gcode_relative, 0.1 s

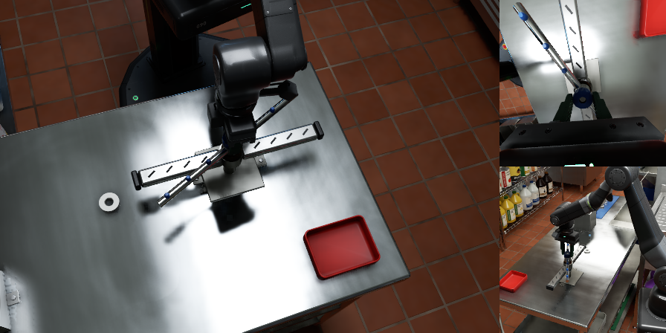R 531 -207 147, 0 0 -100, 96 -29 0, 37. Camera 894 -469 985, -32 28 -90, 52 85 8

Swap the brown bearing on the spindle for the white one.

G91 G1 X0.0 Y0.0 Z0.0 A0.0 B0.0 C12.1 S0.0
